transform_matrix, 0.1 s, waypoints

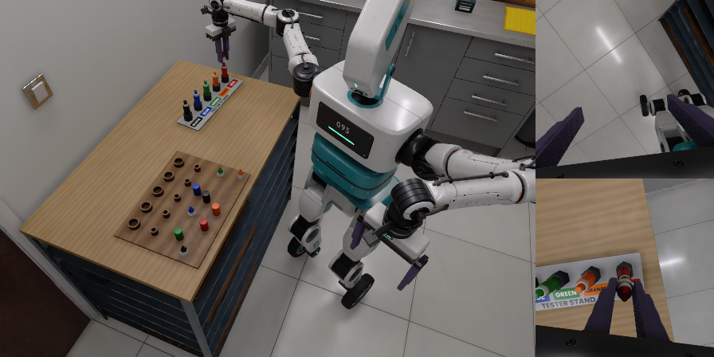R -4 -785 132, 1 0 -100, -100 -6 -1, 25. L 388 327 308, 0 0 -100, 0 -100 0, 128. Base. Camera 865 448 1129, -43 -46 -78, -74 67 1
right matrix: 0.063 -0.998 0.006 -0.004 -0.998 -0.063 -0.004 -0.785 0.005 -0.006 -1.000 0.132; gripper: 0.025
left matrix: 1.000 0.000 0.000 0.388 0.000 -1.000 0.000 0.327 0.000 0.000 -1.000 0.308; gripper: 0.128
base: 0.000 0.000 0.000

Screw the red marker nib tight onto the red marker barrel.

right matrix: 0.063 -0.998 0.006 -0.004 -0.998 -0.063 -0.004 -0.785 0.005 -0.006 -1.000 0.114; gripper: 0.019
left matrix: 1.000 0.000 0.000 0.388 0.000 -1.000 0.000 0.326 0.000 0.000 -1.000 0.308
